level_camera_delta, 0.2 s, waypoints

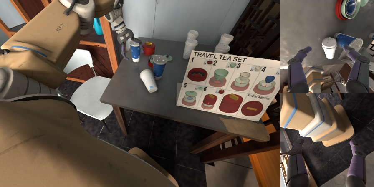R 312 564 -140, -64 75 15, 74 56 37, 126, tips 0 -74 146, 0 74 147. L -35 359 595, 42 91 -5, 90 -40 19, 90, tips 0 54 146, 0 -53 147. Base. Camera 1287, 0 78 62, 100 0 0

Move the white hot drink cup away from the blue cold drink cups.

R501500499500500500500t500500500i500500500 L501499498500500500499t500500500i500500500 B490450508
